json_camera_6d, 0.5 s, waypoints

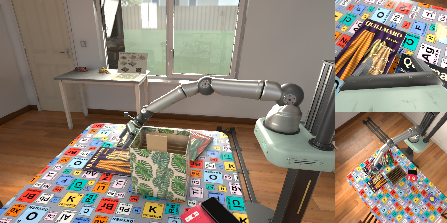R -259 174 1170, -63 77 9, -35 -38 86, 110. Base. Camera 691, 0 -91 -40
{"arm": {"position": [-0.259, 0.174, 1.170], "rotation": [-0.694, -0.508, -0.510, -0.349, -0.382, 0.856], "gripper": 0.110}, "base": [0.000, 0.000, 0.000]}

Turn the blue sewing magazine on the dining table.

{"arm": {"position": [-0.260, 0.175, 1.170], "rotation": [-0.695, -0.508, -0.510, -0.349, -0.381, 0.856], "gripper": 0.110}, "base": [0.001, -0.131, 0.002]}
